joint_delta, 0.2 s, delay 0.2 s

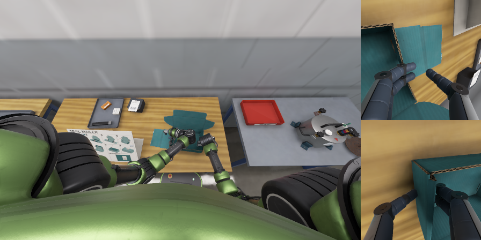R joints -20 -13 93 -25 -80 -63, 384 -127 37, 17 29 -94, -5 96 29, 15, tips 0 -14 143, 12 19 146, -12 18 146. L joints -41 2 75 -63 -107 -67, 413 143 88, 15 47 -87, 24 84 49, 20, tips 0 19 145, 12 -18 147, -12 -18 147. Torso joints 797. Base. Camera 94 8 983, 46 6 -89, 12 -99 0

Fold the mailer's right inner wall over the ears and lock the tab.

R502499502502500497485t500513495i500480492m500484494 L489485549559521502504t500500500i500495501m500497501 B500500500
